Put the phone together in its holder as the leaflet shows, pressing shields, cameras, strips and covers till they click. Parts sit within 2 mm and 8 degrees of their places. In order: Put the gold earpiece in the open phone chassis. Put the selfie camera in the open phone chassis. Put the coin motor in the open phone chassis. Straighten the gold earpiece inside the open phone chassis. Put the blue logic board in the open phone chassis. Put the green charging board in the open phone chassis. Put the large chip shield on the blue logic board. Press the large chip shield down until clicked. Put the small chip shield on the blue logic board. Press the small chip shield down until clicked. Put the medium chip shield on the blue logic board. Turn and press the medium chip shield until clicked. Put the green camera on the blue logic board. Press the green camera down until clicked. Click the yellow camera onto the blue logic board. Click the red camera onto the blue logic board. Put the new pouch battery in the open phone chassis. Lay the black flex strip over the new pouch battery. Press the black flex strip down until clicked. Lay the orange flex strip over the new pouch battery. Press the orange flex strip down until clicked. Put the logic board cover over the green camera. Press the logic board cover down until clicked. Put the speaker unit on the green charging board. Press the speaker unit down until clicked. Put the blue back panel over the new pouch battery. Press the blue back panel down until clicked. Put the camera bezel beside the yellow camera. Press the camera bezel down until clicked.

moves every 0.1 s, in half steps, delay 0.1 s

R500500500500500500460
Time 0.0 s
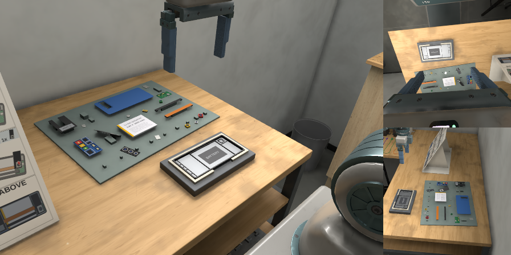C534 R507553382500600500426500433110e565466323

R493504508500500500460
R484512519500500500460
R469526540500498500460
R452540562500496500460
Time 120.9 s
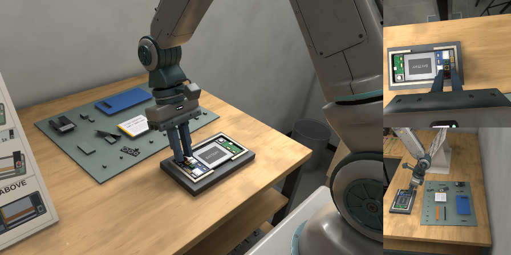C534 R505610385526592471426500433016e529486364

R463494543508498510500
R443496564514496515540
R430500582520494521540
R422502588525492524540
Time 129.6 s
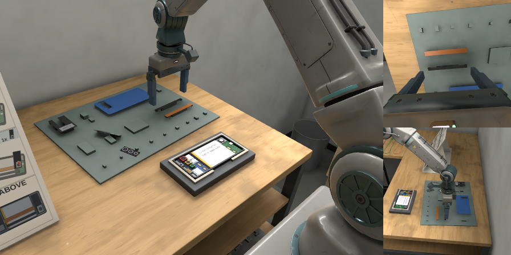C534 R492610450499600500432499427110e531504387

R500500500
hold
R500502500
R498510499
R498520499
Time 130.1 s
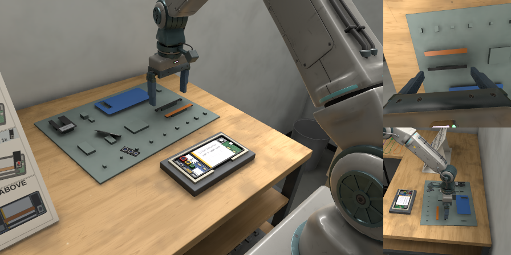C534 R491610450499600500432499427110e531504387

R500526500
R500524500
R500514500
R500504500
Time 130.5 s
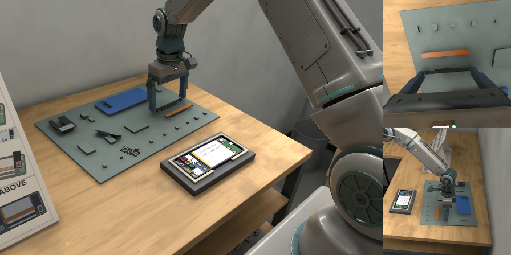C534 R491615450499600500431499427110e530506388

hold
R500500500500500500491
R500500500
hold
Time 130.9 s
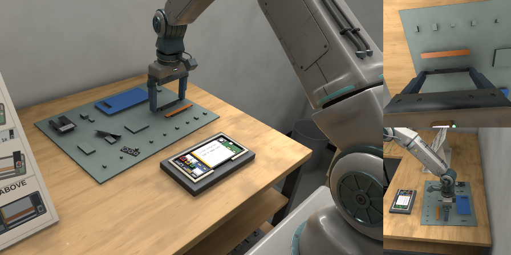C534 R491615450499600500432499427103e530506388

hold
R500496500500500500497
R501492498
R503480495
R508470486
R521464461500502500500
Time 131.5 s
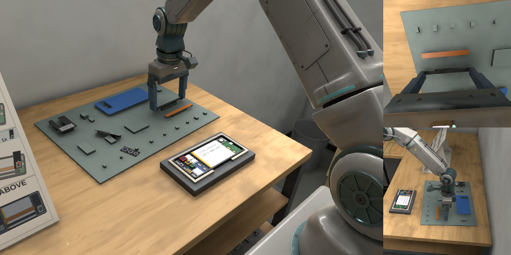C534 R492612449499600500432499427103e531503386

R535468433
R549480410500504500500
R557492397500504500500
R558498390500504500500
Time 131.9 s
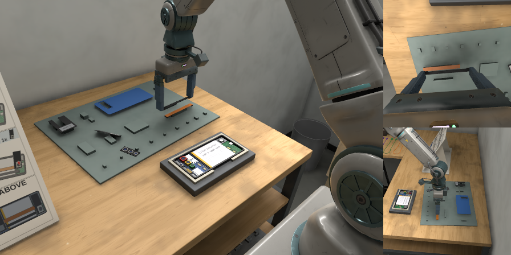C534 R500607434499600500430500429103e537489375

R559498389498504499500
R559500389498504499500
R558502390498504499500
R557504392498504499500
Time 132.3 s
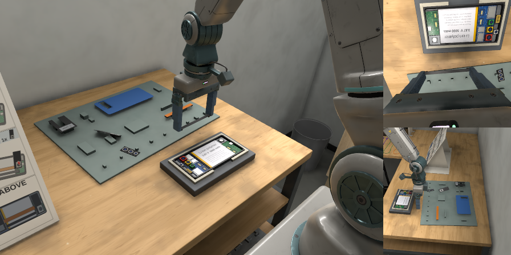C534 R513607410499600500428500431103e544479361

R555506400498504499500
R543514421
R529520447
R514518473
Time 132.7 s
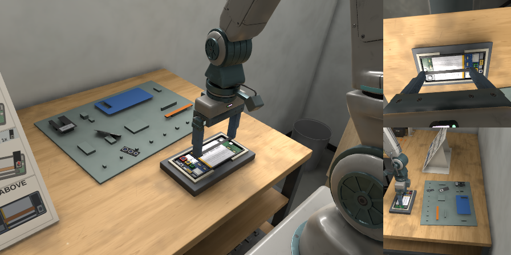C534 R524609391500600500426500432103e548474353

R504508493
hold
hold
hold
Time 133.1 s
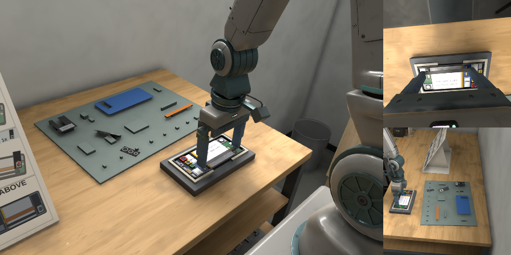C534 R525611389500600500427500432103e548474354

R500504500500502500500
R500506500
R500508500
R500508500
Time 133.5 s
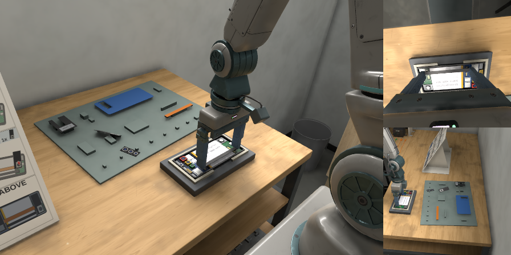C534 R525612389500600500426500433103e547475355

R500506500
R500502500500500500506
hold
hold
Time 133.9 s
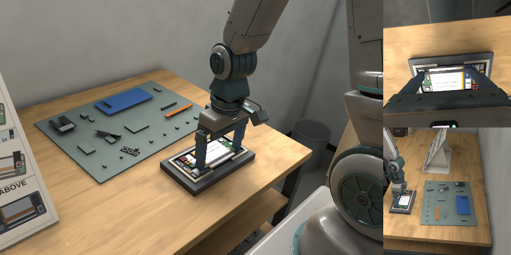C534 R525612389500600500426500433109e547475355

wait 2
R500496500
R501490498
R504490498
R505496496
